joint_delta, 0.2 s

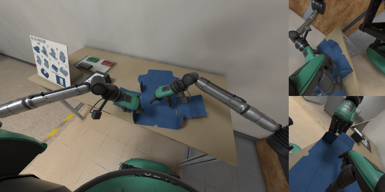R joints 58 35 -65 96 83 -64 -40, 452 -12 846, 0 0 -100, 2 100 0, 72, tips 15 -12 123, 15 106 124, 6 43 74, -10 40 66, -22 39 59. L joints 46 68 -58 130 82 -53 -38, 359 120 876, 14 1 -99, -5 100 0, 13, tips 17 -27 106, 17 -67 107, 6 -43 74, -10 -40 66, -21 -39 60. Torso joints 261. Base. Head 10 45. Camera 125 14 1309, 62 12 -77, 17 -98 -2

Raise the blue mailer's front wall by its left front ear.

R486497479475496533474500t500500500i500500500m500501499r499500500l500500500 L488496491493485513495499t500500500i500500500m500500500r500500500l500500500 B500500500
